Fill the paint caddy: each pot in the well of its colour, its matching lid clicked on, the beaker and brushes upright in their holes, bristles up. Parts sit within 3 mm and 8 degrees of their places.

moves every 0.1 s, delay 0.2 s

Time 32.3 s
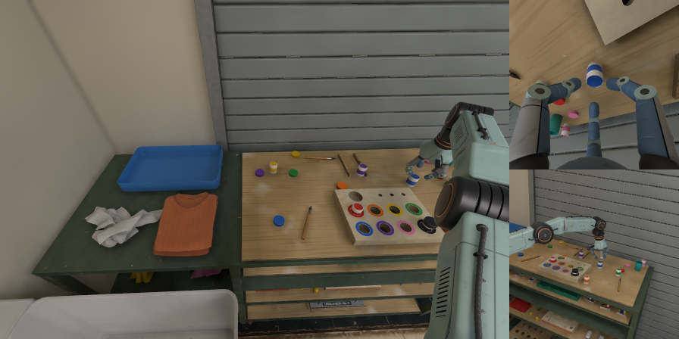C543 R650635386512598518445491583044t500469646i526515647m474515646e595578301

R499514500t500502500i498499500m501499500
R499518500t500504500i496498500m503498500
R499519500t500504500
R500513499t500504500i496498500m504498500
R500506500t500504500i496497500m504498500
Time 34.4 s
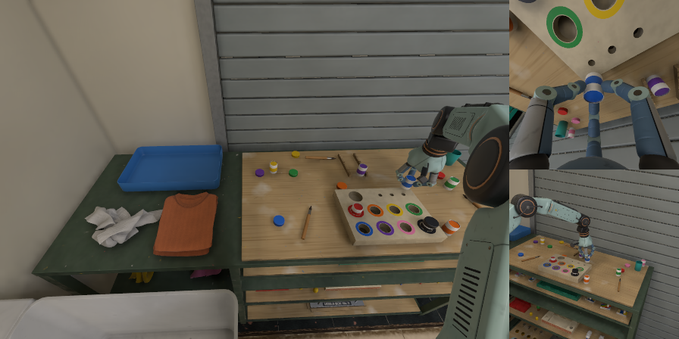C543 R629631371515597517455492589027t500478646i518510646m481511646e578542289

R459499467499505501500
R458499467499505501500
R458499467499504501500
R459499468499504501500
R459499468500504501500
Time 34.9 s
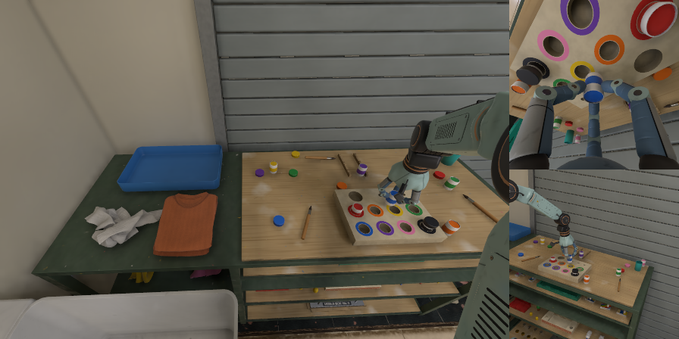C543 R606630352517597515464492593027t500478646i518510646m481511646e563526274

R462500469500503501500
R465501472500503501500
R475505481
R487510491
R496509497
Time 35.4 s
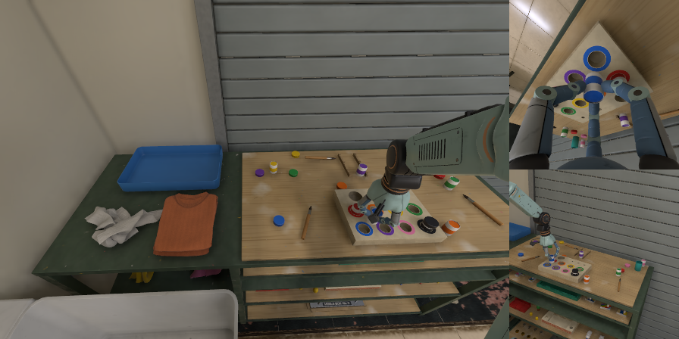C543 R585630336517597515471490595027t500478646i518510646m481511646e553517260

R499505499500500501500
hold
hold
R500501501499500501500
R500503501498500501500
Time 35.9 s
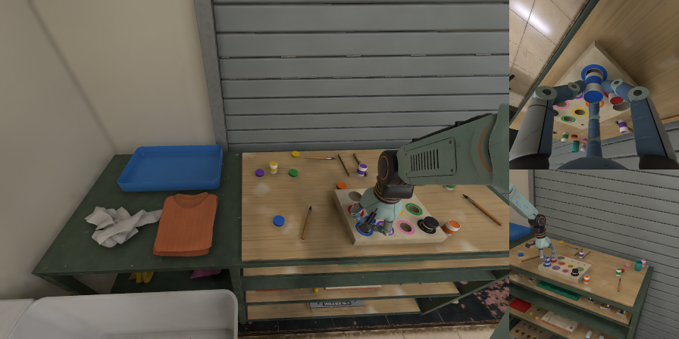C543 R581633333516598515471490595027t500478646i518510646m481511646e552517259

R500505500
R500507500
R500510500
R500512500t500506498i492495497m507496498
R500511500t500502499i497498499m502499499
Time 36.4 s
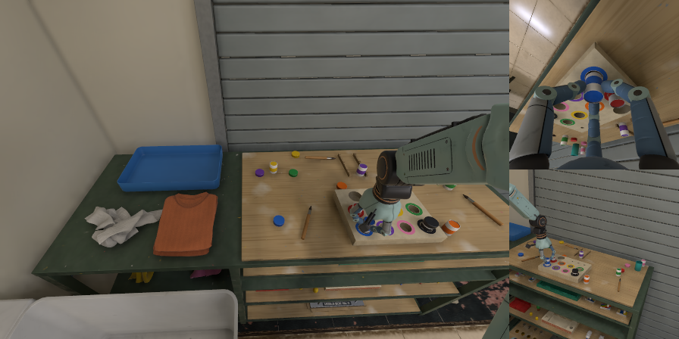C543 R581635333515598513471492595027t500478646i518510646m481511646e553518261

R500509500t500499500i501501500m499500500
Rt500497500i503502500m497501500
R500501500t500495500i504503500m496502500
Rt500494500i507504500m495503500
Rt500496500i505503500
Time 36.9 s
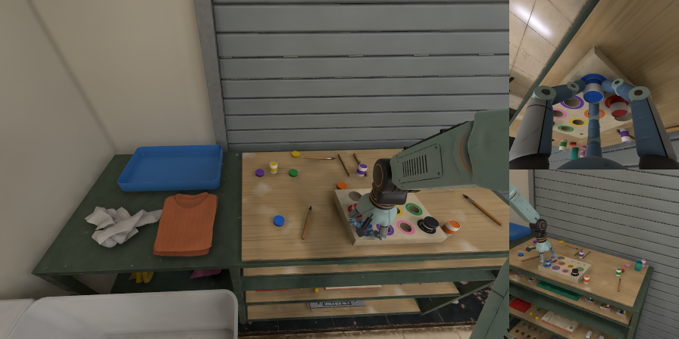C543 R581640333515598513471492595031t500476646i519511647m479512646e554519264

R500499500m498502500
R500493500
R499486500t500496500i503502500m497502500
R494476501499499500500
R487469503499497501500
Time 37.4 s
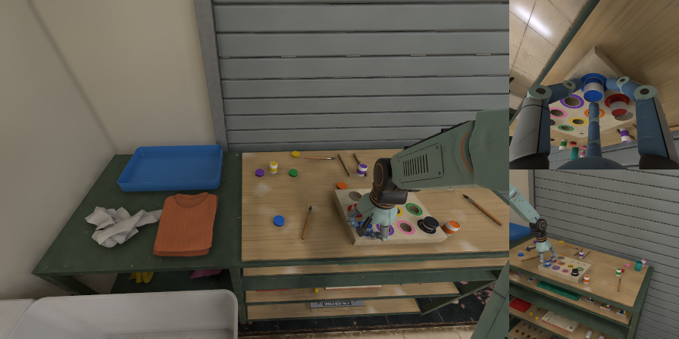C543 R581639333515598513471492595043t500471646i526515647m475515646e553519263

R474477505498494502500
R462490507497492502500
R456502508496490502500
R454508509496489503500
R452511509497490503500
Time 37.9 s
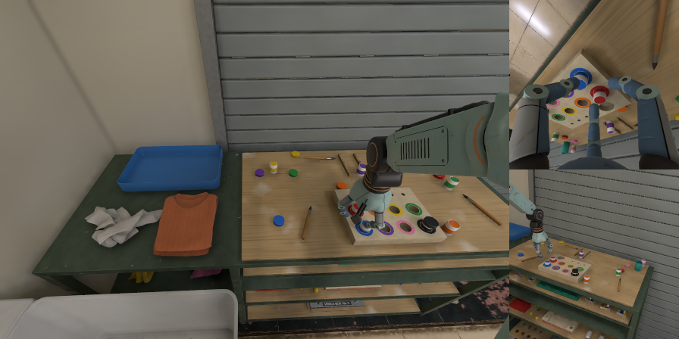C543 R570628335513599511464494593050t500467646i528516647m472516646e550516258

R452511509497490503500
R452511509496489503500
R452511509496489504500
R452511509497489504500
R453511509497489503500
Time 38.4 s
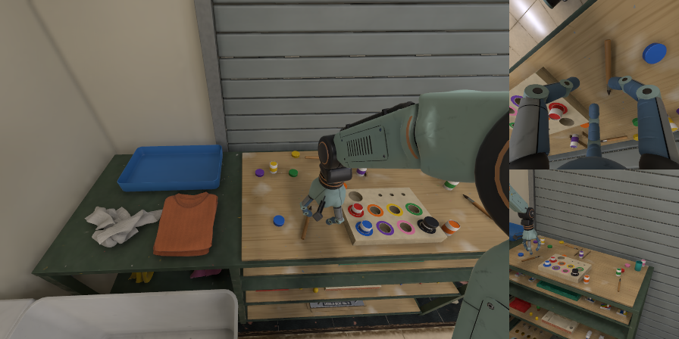C543 R544633340507600506446498584050t500467646i528516647m472516646e546520266

R457512508497490503500
R463512507497492503500
R476513504499495502500
R489513501500498501500
R497508500
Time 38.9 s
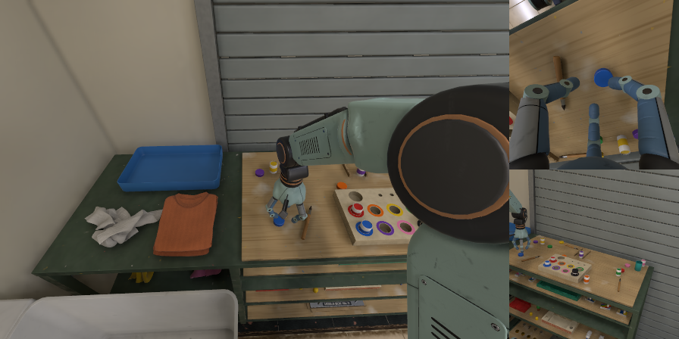C543 R519639344501600500431501573050t500467646i528516647m472516646e538526276

hold
hold
hold
R501506501
R502513501t500504500i496497500m504498500
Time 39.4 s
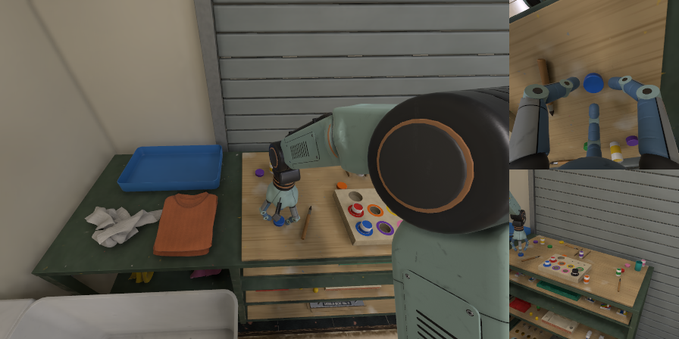C543 R516643345500600500430500571050t500467646i528516647m472516646e537528278

R501516501
R500515500t500504500i496497500
R500508500t500504500i495498500m504498500
Rt500504500m504498500
Rt500502500i499500500m501499500
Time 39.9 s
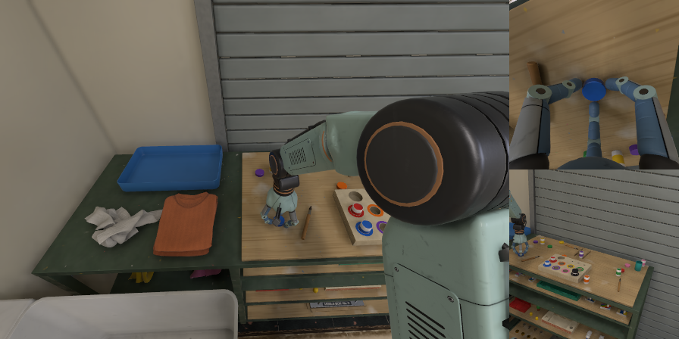C543 R517650345500600500430500571041t500471646i524514647m475514646e536530281

Rt500503499i495497498m504497499
Rt500507498i490494496m509495497
Rt500509497i487492495m512493495
Rt500511496i487492494m514492494
R502493499t500513495i484490492m517490492
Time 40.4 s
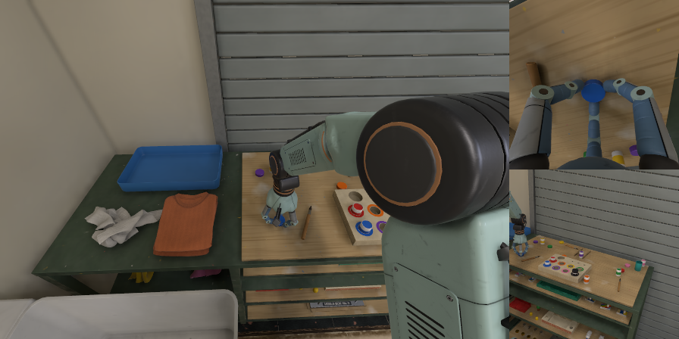C543 R517650345500600500430500571033t500475646i520512646m479512646e536531281

R506486499i485491492m516491492
R520483496500499501500t500512495i486492493m514492493
R534483494500498500500t500511496i487493494m513492494
R545483493500497500500t500510496i488493494
R549485491499497500500m512493494
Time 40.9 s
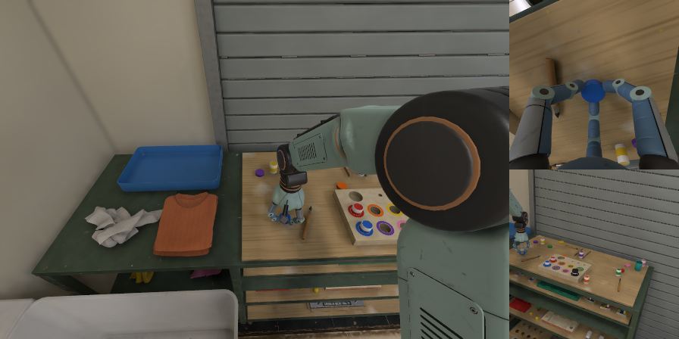C543 R523644344500600501429499571032t500475646i519511646m479512646e539528278

R549486491499498499500
R549486492500498499500
R550487492500497499500t500511496m513492494
R551488491500497499500
R550490491500498499500
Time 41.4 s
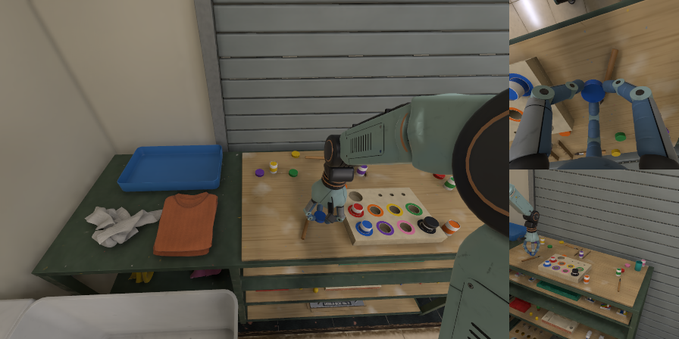C543 R550636339500600500426499567032t500475646i519511646m479512646e548522270

R551492491500498499500
R547496492500497499500
R540499493
R526505496499499499500
R513510498
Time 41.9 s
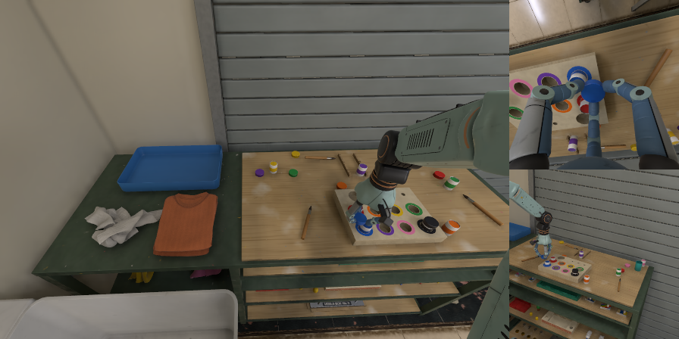C543 R574632335500600501423499564032t500475646i519511646m479512646e554520265

R504508500
hold
hold
R499502499501500500500
R498503499
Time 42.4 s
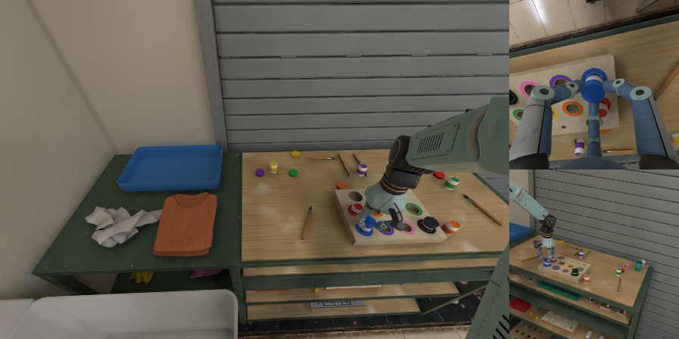C543 R582634333501600500422501563032t500475646i519511646m479512646e557521267

R499504500
R499506500t500515494i484490492m517489491
R500509500t500524487i473483482m528483481
R500511500t500531482i466479474m535479473
R500514499
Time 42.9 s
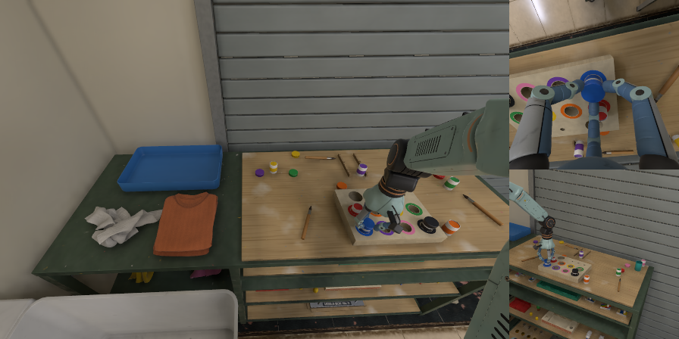C543 R581637333501600501422500563031t500475646i519511646m479512646e557521268

R500518499t500533480i463477469m538477469
R500517500t500533479i461477466m539477467
R499514500t500535478i459476464m541476465
R499506500t500536477i459476463m542475463
R500499500t500534479i461477466m540476466
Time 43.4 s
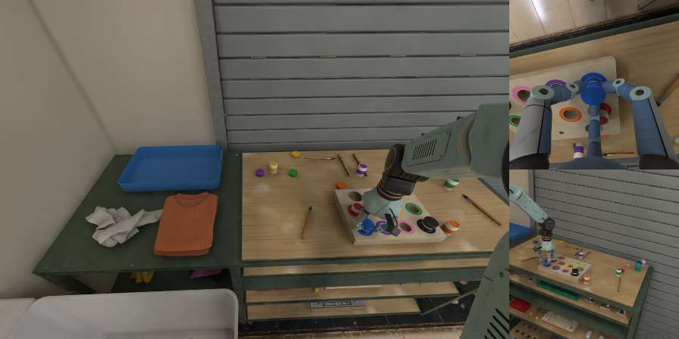C543 R581639334501600501422500563029t500476644i518511644m480512644e557522270

R500495500t500531482i464479471m537478471
R500492500t500528485i466480475m534479475
Rt500526486i468481477m532481477
R500498500t500525488i470482479m530482480
Rt500523489i471484481m528483482
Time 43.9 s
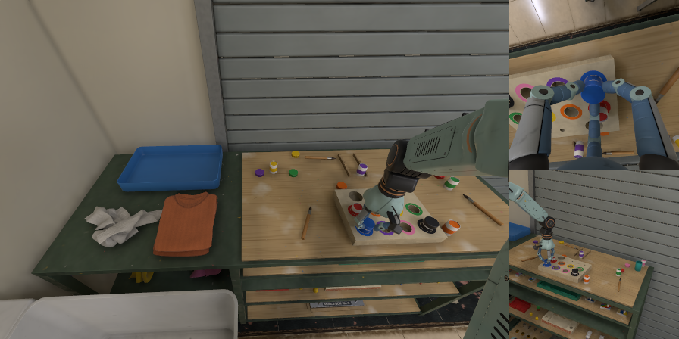C543 R581636333501600501422500563030t500476645i518511645m480512645e557521268

Rt500522490i473484482m527484483
Rt500517493i479488488m521488489
R500504500t500506498i492496497m508496497
R500508500t500499500i501501500m499501500
Rt500497500i502502500m498502500
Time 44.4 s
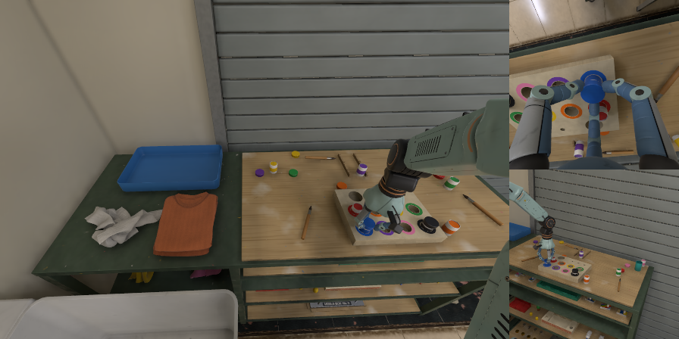C543 R581636333501600501422500563031t500475646i519510645m480512645e557521268

Rt500496500i503502500m497502500
R500500500i502501500
R500497500t500500499
R501490500t500499500i504502500m498501500
R505484500500499500500t500500501i503502501m498500501
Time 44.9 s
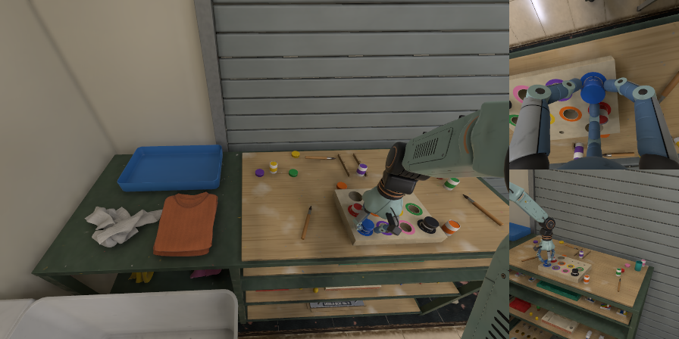C543 R581638333501600501422500563039t500471646i522513645m477514645e557522269

R518480501500497500500t500499501i503502501m498500501
R532480501500494500500
R544488501500492500500t500499500
R552498501499491500500
R555502502499490500500m500501500
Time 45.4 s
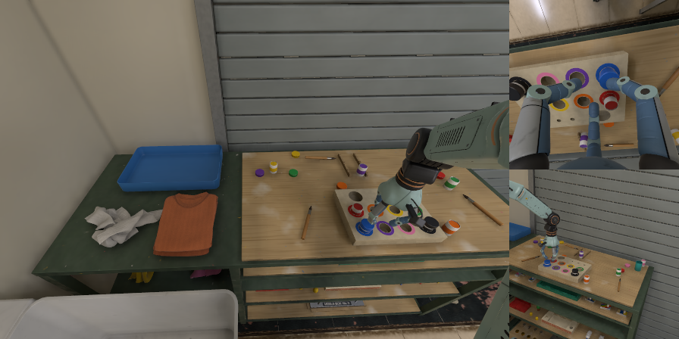C543 R589630333500600501419500559043t500470646i526515646m474515646e558520266

R556502502500490499500
R555502502500490499500
R555502502500490499500
R556503502500489499500
R555503501500489499500
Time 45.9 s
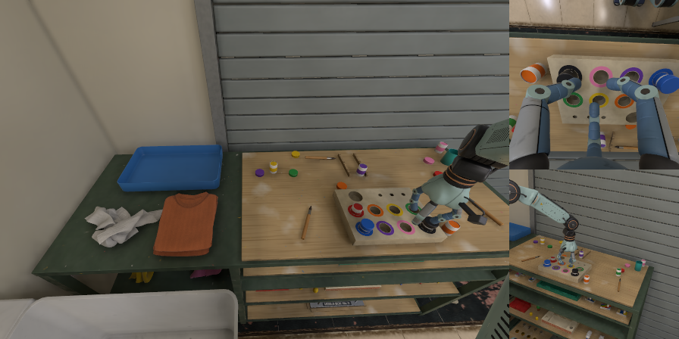C543 R622630334500600500409500541044t500470646i526515646m474516646e571527273

R552503501500490499500
R545504501500492500500
R530509501501495500500
R514512501501498499500
R504508501500499499500
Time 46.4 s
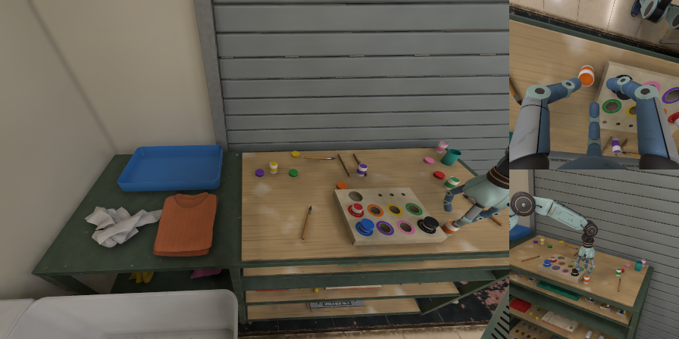C543 R649632334499600499403500524044t500470646i526515646m474516646e588538279

R501503500
hold
hold
R499507500
R499516501t500504500i496498500m504497500
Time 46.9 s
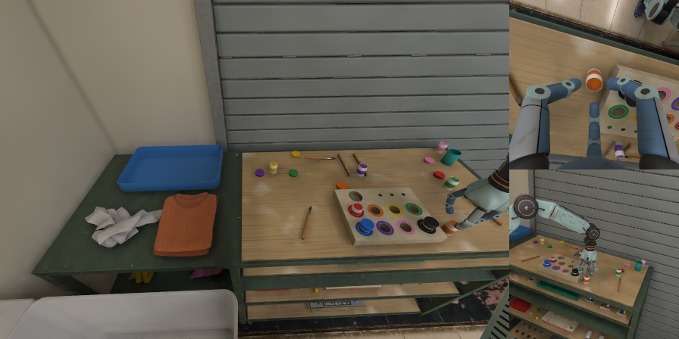C543 R651635335500600500403500523044t500470646i526515646m474516646e591541280

R500519501
R500517500t500504500
R500511500t500504500i496498500m504497500
Rt500504500i496498500m504498500
Rt500504500i496498500m504498500
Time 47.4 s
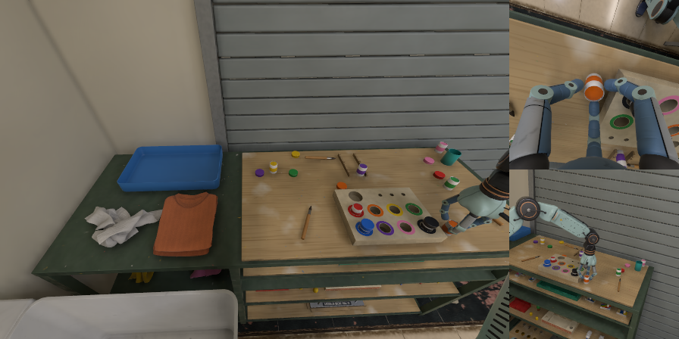C543 R651642335500600500403500523036t500474646i522513646m478513646e592543281

Rt500504500i496498500m504498500
Rt500499500i500499500m501500500
Rt500503499i496497498m505497498
R499499500t500506498i492495496m509495496
R500492500t500509497i489494495m511494495
R500482500m510494495
